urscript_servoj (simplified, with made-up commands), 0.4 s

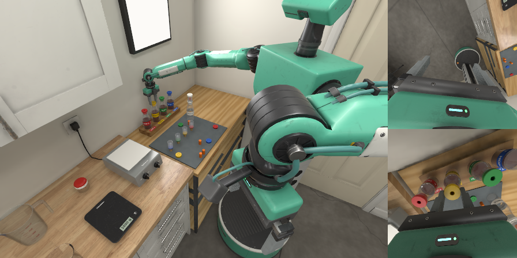R joints 62 62 -72 57 -97 78 -129, 615 -654 204, 0 0 -100, -84 -54 0, 39. L joints -24 127 29 95 123 -87 21, 542 449 589, 0 0 -100, 0 -100 0, 110. Torso joints 887. Base. Camera 690 583 932, -23 -74 -64, -95 30 -1
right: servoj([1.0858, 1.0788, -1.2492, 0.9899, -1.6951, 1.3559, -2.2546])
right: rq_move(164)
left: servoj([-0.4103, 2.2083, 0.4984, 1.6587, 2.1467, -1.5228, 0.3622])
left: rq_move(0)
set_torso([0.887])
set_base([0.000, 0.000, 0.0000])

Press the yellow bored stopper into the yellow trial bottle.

right: servoj([1.0825, 1.0758, -1.2494, 0.9872, -1.6956, 1.3512, -2.2542])
right: rq_move(186)
left: servoj([-0.4097, 2.2075, 0.4979, 1.6595, 2.1461, -1.5226, 0.3623])
set_base([0.000, 0.000, -0.0003])
